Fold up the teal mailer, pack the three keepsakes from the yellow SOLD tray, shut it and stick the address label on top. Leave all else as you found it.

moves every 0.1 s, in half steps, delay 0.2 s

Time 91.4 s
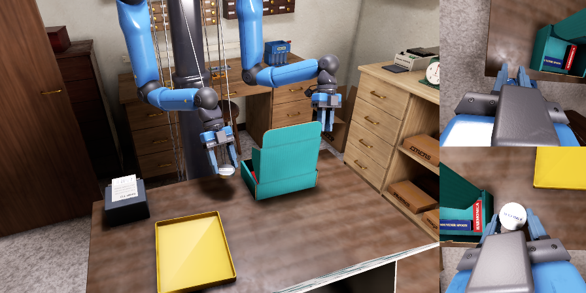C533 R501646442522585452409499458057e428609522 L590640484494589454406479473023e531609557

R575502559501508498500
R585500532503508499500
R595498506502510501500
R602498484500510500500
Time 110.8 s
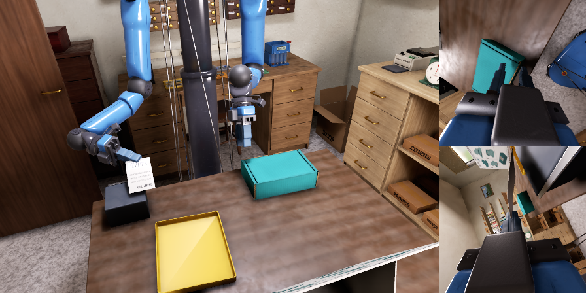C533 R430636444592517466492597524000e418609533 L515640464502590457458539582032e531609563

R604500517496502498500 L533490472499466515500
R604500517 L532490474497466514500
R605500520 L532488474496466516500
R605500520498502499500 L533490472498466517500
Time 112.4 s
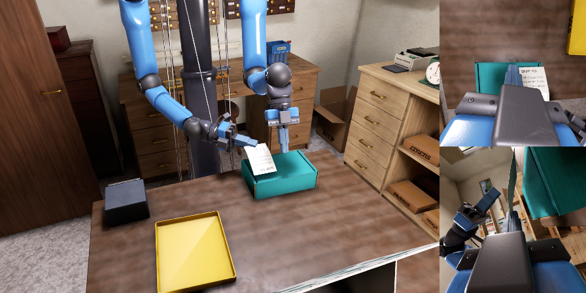C533 R528637460591512461495598518000e424609542 L545631439506588453400501490000e532608541

R520500504 L499498502498500499500
hold
hold
hold
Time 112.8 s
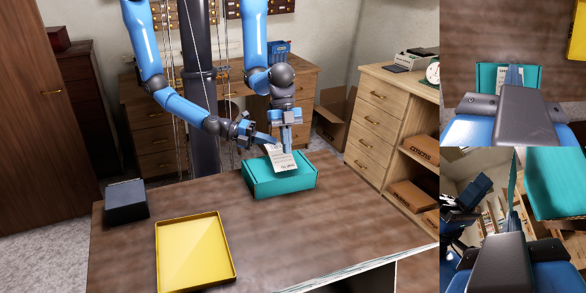C533 R543637463591511460495598517000e431609536 L546631439506588453401500488000e533608540

hold
hold
R503500499
hold
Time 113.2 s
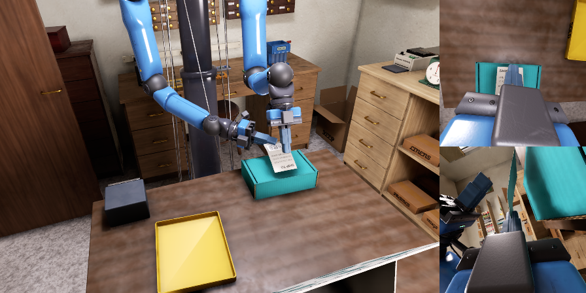C533 R542637463591511460496598517000e431609536 L546631439506588453401500488000e532608540

hold
hold
R500522500 L499534502
R501544503 L501568503
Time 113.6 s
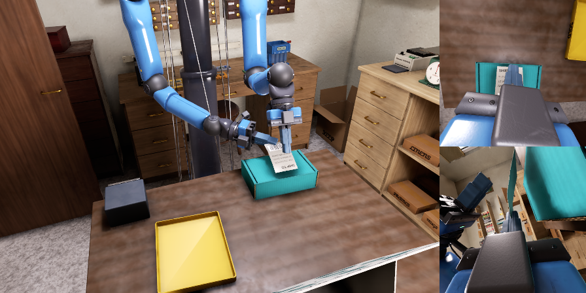C533 R543637462591511460495598517000e431609536 L546631439506588453401500488000e533608540

R499546506 L500572504
R497540510 L500560504
R498524508499502502500 L500548504
R498506504 L499536502
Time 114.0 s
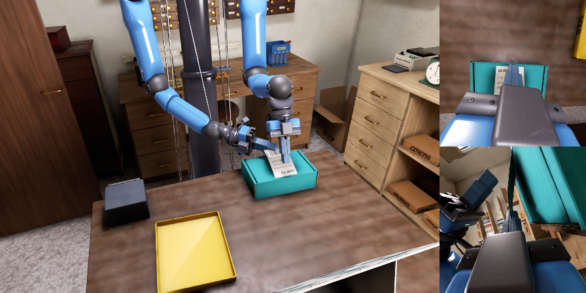C533 R543643463591511460496598517000e433609535 L546641439506588453401500488000e532608544

R499500502500500500500 L499526502
R498500499500500500512 L499518502
R500500500 L500510500
hold
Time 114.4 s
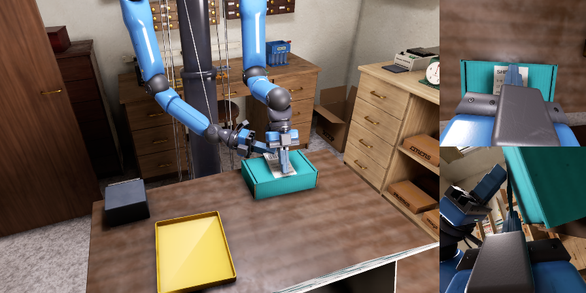C533 R542648464591511459495598517000e433609535 L546651440506588453401500488000e532609546

hold
hold
hold
hold
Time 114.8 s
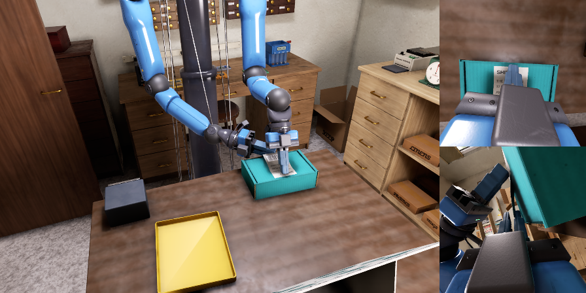C533 R542648464591511459495598517012e433609535 L546652440506588453401500488000e532609546

hold
R498500499
R489496503
R476494510
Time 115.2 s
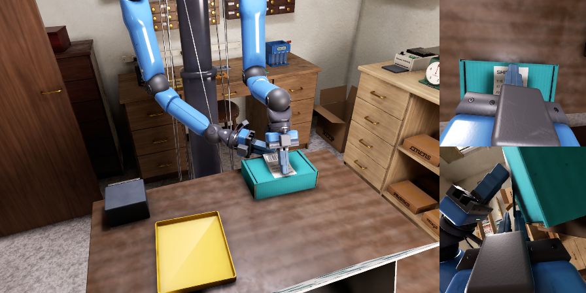C533 R542648464591511459495598517012e433609535 L546652440506588453401500488000e532609546

R461490518
R445484523 L499506502
R429476523 L498492508
R419468520 L495480518
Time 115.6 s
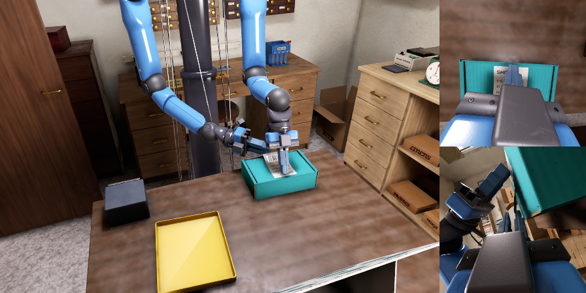C533 R537646467591512459495598517012e428609539 L546652440506588453401500488000e532609546

R416464521 L492480536
R421466521 L488492552
R451480515 L491508538
R486494506 L497518514
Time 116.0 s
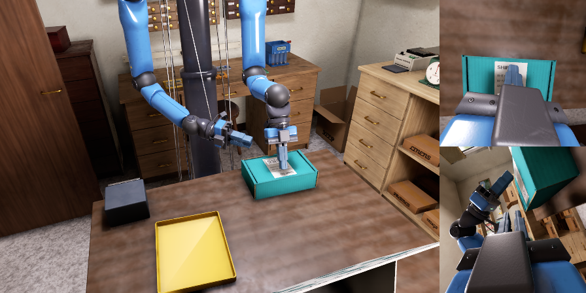C533 R520640471591512459495598517012e415609552 L545649444506588453401500488000e531609550

L500522500
L501518494
R502500496
L499506502
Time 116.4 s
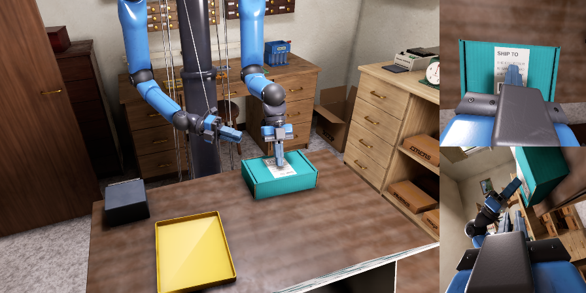C533 R513637474591512459495598517012e412608557 L544652449506588453401500488000e530609555

L497492510
L495478522
L490478540
L487494554
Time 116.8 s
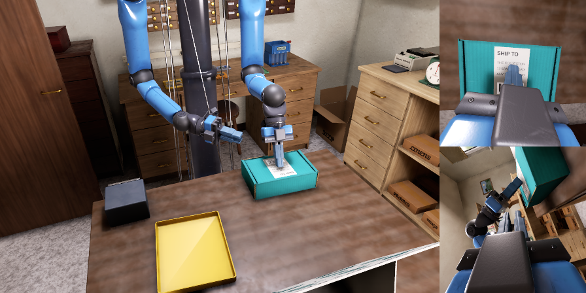C533 R513638473591511459495598517012e412608557 L543651450506588453401500488000e530609556

L492508536
L498518512
L500522500
L501520498
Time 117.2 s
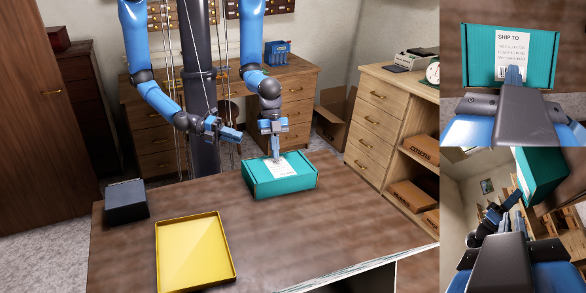C533 R513638473591511459495598517012e412608557 L542649458506588453401500488000e529609565

hold
hold
L500508500
hold
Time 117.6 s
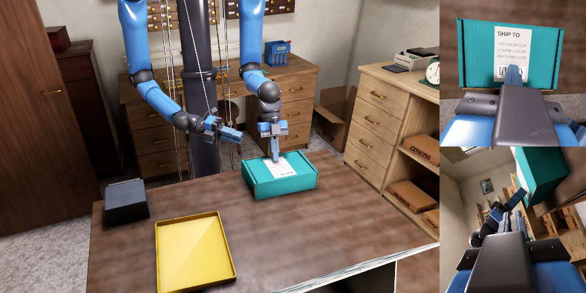C533 R513637473591511459495598517012e412607557 L541652458506588453401500488000e529609565

hold
R482500513500500500538 L499476506
R462500528 L499444515502500501540
R454500534 L497432526500500500540
